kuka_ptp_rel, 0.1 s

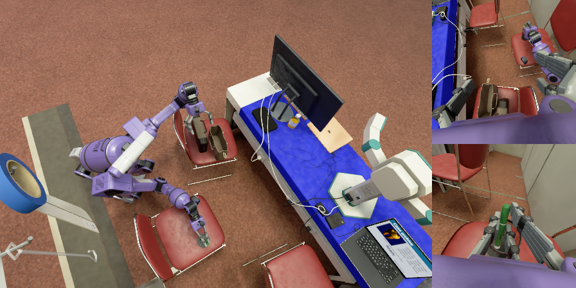R joints 86 -12 39 103 122 57 18, 820 -317 560, 64 -64 -42, -71 -71 0, 15. L joints 129 89 -13 98 -70 109 10, 604 245 997, 47 -47 -75, -71 -71 0, 128. Torso joints 13. Camera 771 -458 2215, -4 46 -89, 96 26 9

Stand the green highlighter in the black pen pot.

R: PTP_REL {A1 -0.01, A2 0.05, A3 0.03, A4 -0.03, A5 0.07, A6 -0.02, A7 -0.04}
R: GRIP(26.7)
